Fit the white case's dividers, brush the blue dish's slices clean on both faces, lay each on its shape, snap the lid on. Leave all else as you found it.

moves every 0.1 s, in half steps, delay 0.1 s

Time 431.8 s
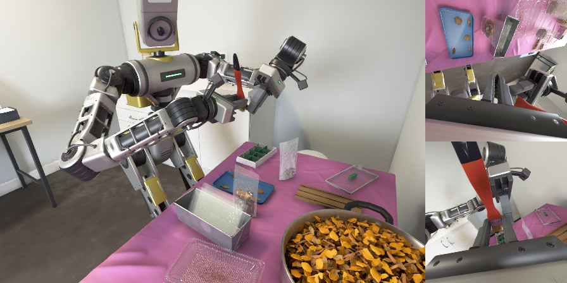C525 R518549429571507570567526430025e413574389 L524558428441576471455440434008e552552507

R498498496
R504508508
R502502504
R496492492
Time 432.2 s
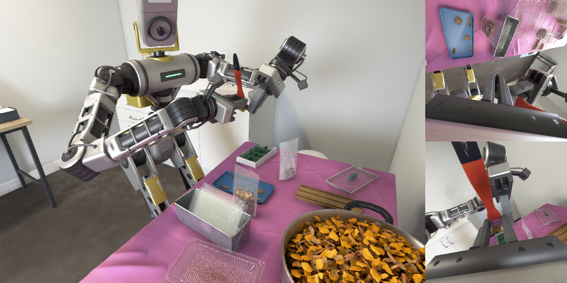C525 R518549429571507570567526430025e413574389 L524558428441576471455440434008e552552507

R498498496e498492496
R506508506
R502502501
R494492494
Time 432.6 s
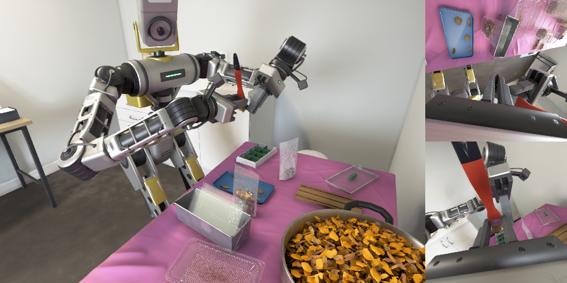C525 R518549429571507570567526430025e412573388 L524558428441576471455440434008e552552507

R498498499
R504508508
R502502501
R496492492
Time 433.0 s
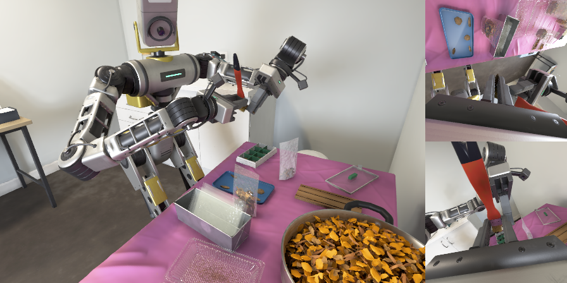C525 R518549429571507570567526430025e412574389 L524558428441576471455440434008e552552507

R498498499
R504508508
R502502501
R496492492
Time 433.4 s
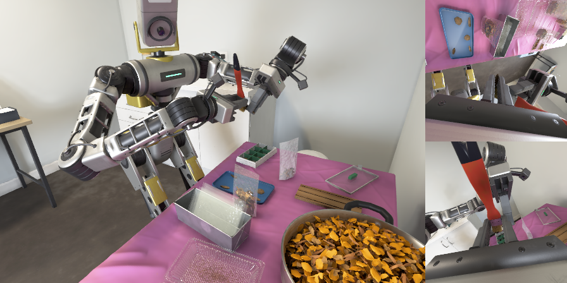C525 R518549429571507570567526430025e412574389 L524558428441576471455440434008e552552507

R496494495
R502502501
R502504504
hold
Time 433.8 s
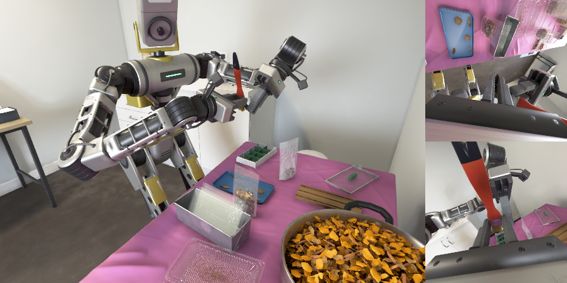C525 R517549429571507570567526430025e412574389 L524558428441576471455440434008e552552507

hold
hold
R498496496
R497494493
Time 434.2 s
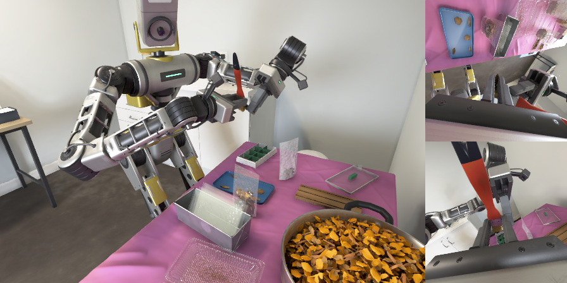C525 R517548429571507570567526430025e412573388 L524558428441576471455440434008e552552507

R502502501
R506512509
R502504504
R494490494
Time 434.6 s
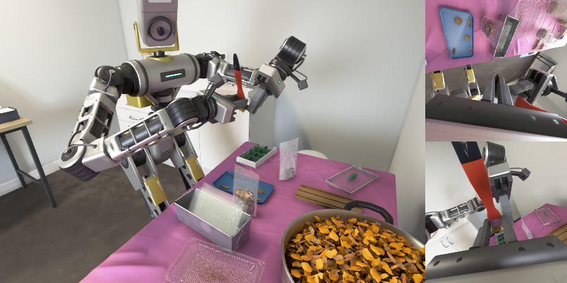C525 R518549429571507570567526430025e412574389 L524558428441576471455440434008e552552507

R497496498
R504508508
R503504502
R496492492
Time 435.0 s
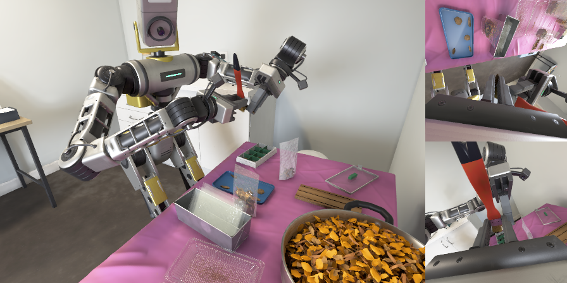C525 R518549429571507570567526430025e413574389 L524558428441576471455440434008e552552507

R498498496
R504508508
R502502504
R496492492
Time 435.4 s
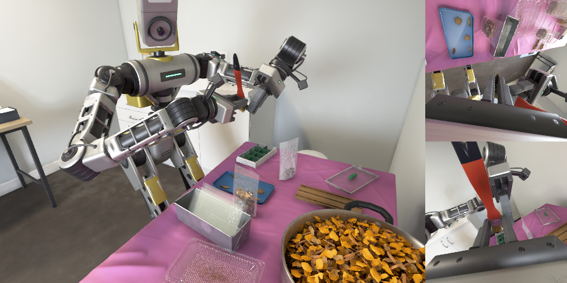C525 R518549429571507570567526430025e413574389 L524558428441576471455440434008e552552507

R498498496e498492496
R506508506
R501502503
R496490495
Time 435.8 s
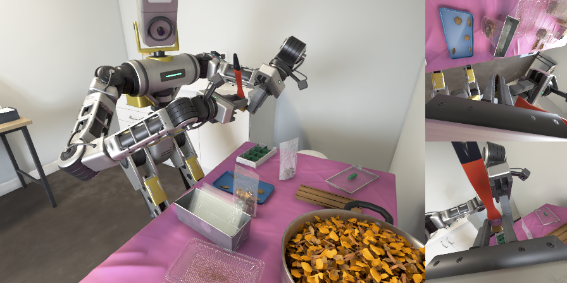C525 R518549429571507570567526430025e412573388 L524558428441576471455440434008e552552507

R507480500
R517476507
R497464493
R473454472
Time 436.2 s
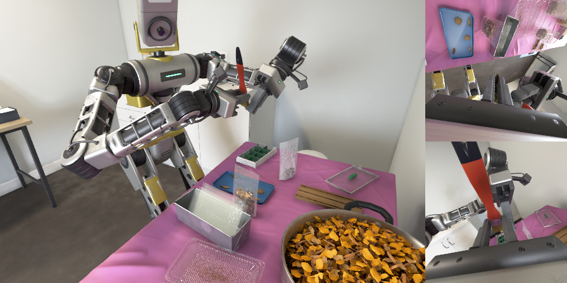C525 R518543428571507570567526430025e414571387 L524558428441576471455440434008e552552507

R475468476
R491490492
R500498500
hold
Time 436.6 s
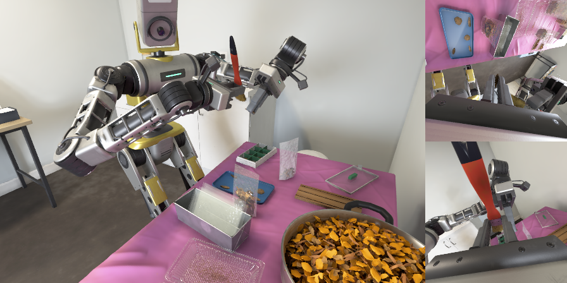C525 R515539425571507570567526430025e412569386 L524558428441576471455440434008e552552507

hold
hold
hold
hold
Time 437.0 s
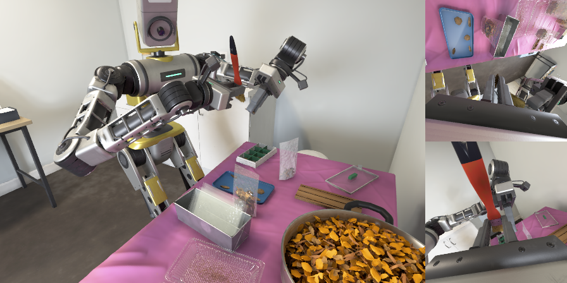C525 R515539425571507570567526430025e412569386 L524558428441576471455440434008e552552507

hold
R503502502
R517514518
R528528530
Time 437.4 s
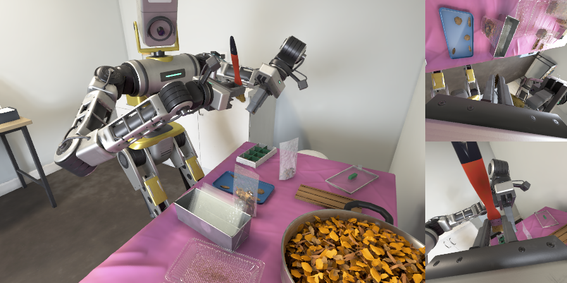C525 R517540427571507570567526430025e414570387 L524558428442576471454440434008e552552507

R521532523
R508530505e499510504
R495526497e489506502
R489520495
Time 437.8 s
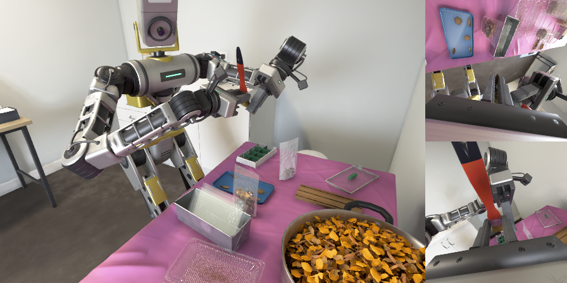C525 R519547430571507570567526430025e414572388 L524558428441576471455440434008e552553507

R491516499
R496514499500498500500
R496502495
R494490491
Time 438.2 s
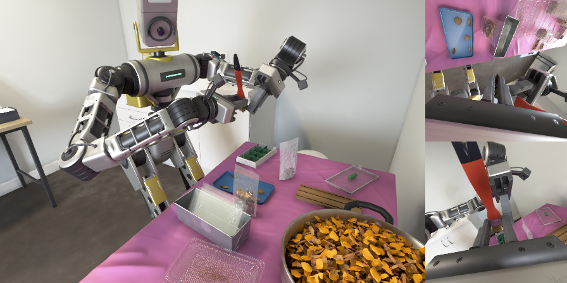C525 R518549429570507571567526431025e413574389 L524558428441576471455440434008e552553507

R498496499
R504508508
R502502501
R496492492
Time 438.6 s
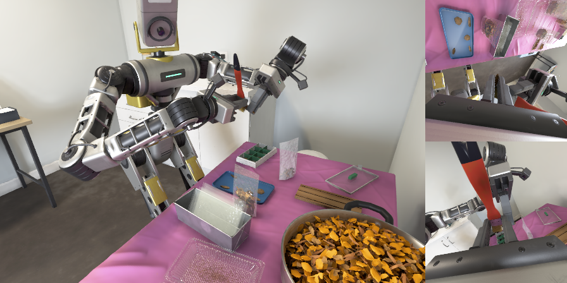C525 R518549429570507571567526431025e413574389 L524558428441576471455440434008e552553507

R499498497
R504508508
R501502503
R496492492
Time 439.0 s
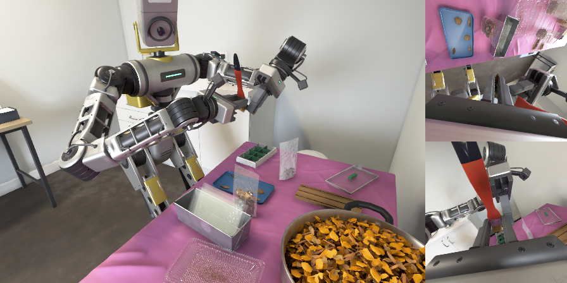C525 R518549429570507571567526431025e413574389 L524558428441576471455440434008e552553507

R499498497
R504508508
R501502503
R496490492
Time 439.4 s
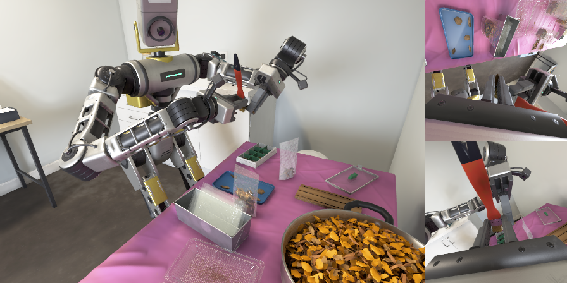C525 R518549429570507571567526431025e413574389 L524558428441576471455440434008e552553507

R499498497
R504510508
R501502503
R496490492
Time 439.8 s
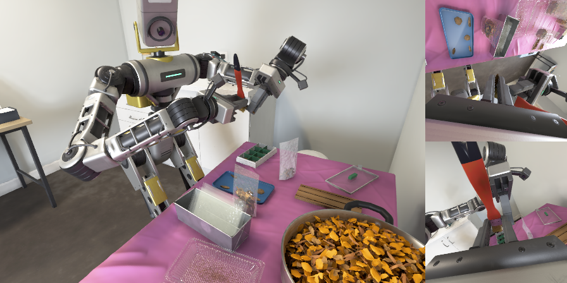C525 R518549429570507571567526431025e413574389 L524558428441576471455440434008e552553507

R498498496
R504510508
R502502504
R497486493
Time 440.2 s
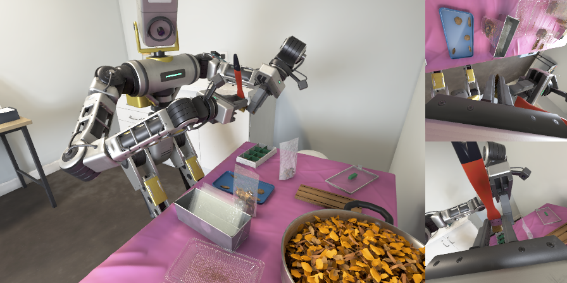C525 R518549429570507571567526431025e413574389 L524558428441576471455440434008e552553507

R507480497e508482491
R516476508
R497464493
R473456472
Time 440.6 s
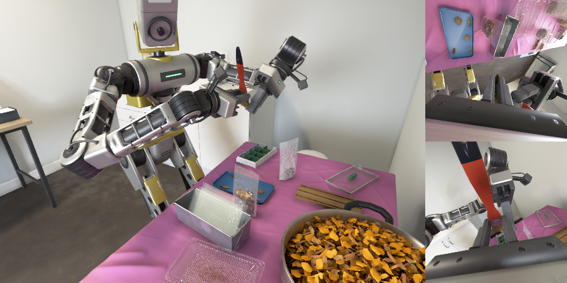C525 R518543429570507571567526431025e415570387 L524558428441576471455440434008e552553507

R475468476
hold
hold
R500500500
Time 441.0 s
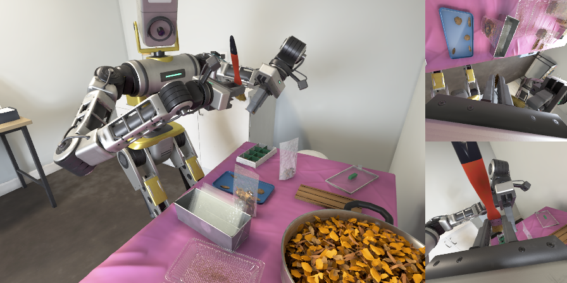C525 R515539426570507571567526431025e413569386 L524558428441576471455440434008e552553507

hold
hold
hold
hold
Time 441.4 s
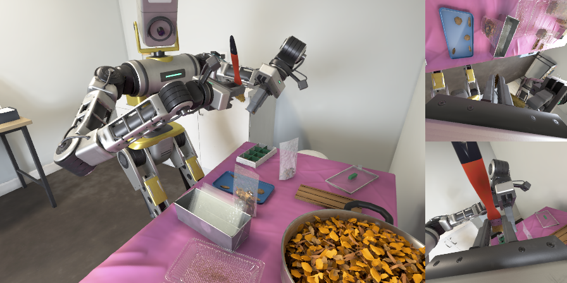C525 R515539425570507571567526431025e413569386 L524558428441576471455440434008e552553507

hold
hold
R495506497508504491500 L500500500492498509500
R490510493517508482500 L500500500483494518500
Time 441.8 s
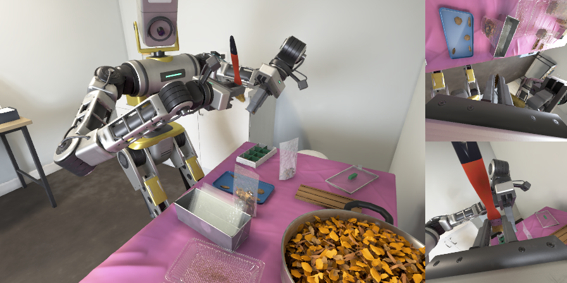C525 R515539425571504570567525430025e411570387 L524558428440574469456437435008e552554508

R490510493519508479500 L500500500480492520500
R490510493519506479500 L500498500480492520500
R488510492521506478500 L501498498480492520500
R488510492521508478500 L501500498481492521500
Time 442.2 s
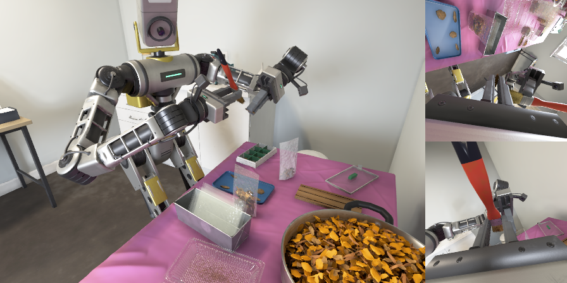C525 R512542424574482565567525431025e407583394 L524558428432558455471422444008e552563514

R488510492520508480500 L498500499481494521500
R490512493519506482500 L500500500481494518500
R497530505510504488500e494540542 L500500500488496511500
R505546518e495526530
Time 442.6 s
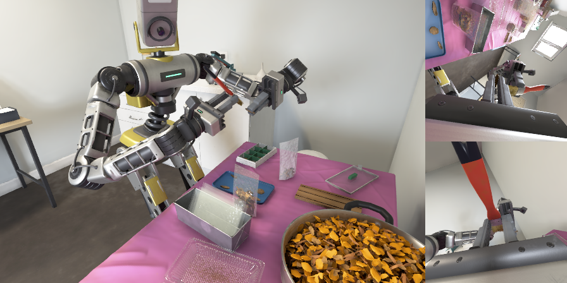C525 R510546423573464558567525430025e405594405 L524558428428542446484413454008e550571519

R514536519e505516518
R522518514e516508508
R523502513e519502500
R518494512e517500497
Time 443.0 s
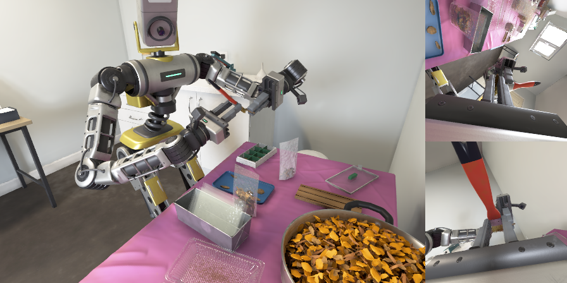C525 R514551426573464558567525430025e408596407 L524558428428542446484413454008e550571519

R511498512e510500499
R508504510e505502503
R501496498e501498498
R497486491e499494490 L500500500
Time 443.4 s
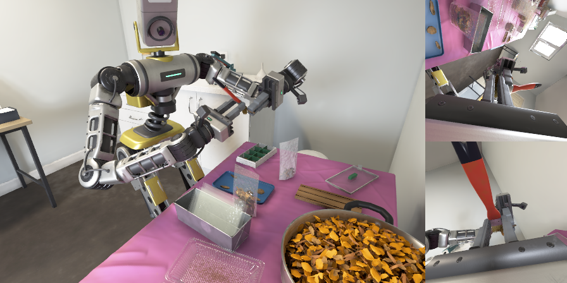C525 R516550428573464558567525430025e409596407 L524558428427542446484413454008e550571519

R498496499e499498497
R504510508e500506507
R501502503e499502502
R497488493e497494493
